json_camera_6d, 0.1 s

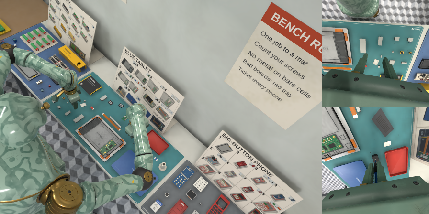R -117 156 1324, -4 63 77, 73 -51 45, 11. L -456 -19 1360, -15 53 84, -59 -73 35, 43. Base. Camera 1282, 15 -53 -84
{"right": {"position": [-0.117, 0.156, 1.324], "rotation": [-0.685, -0.580, 0.441, 0.727, -0.515, 0.453], "gripper": 0.011}, "left": {"position": [-0.456, -0.019, 1.360], "rotation": [-0.796, 0.435, -0.422, -0.586, -0.729, 0.354], "gripper": 0.043}, "base": [0.000, 0.000, 0.000]}

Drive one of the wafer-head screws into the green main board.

{"right": {"position": [-0.120, 0.153, 1.317], "rotation": [-0.703, -0.572, 0.423, 0.710, -0.534, 0.459], "gripper": 0.000}, "left": {"position": [-0.456, -0.019, 1.360], "rotation": [-0.796, 0.435, -0.422, -0.586, -0.729, 0.354], "gripper": 0.043}, "base": [0.000, 0.000, 0.000]}
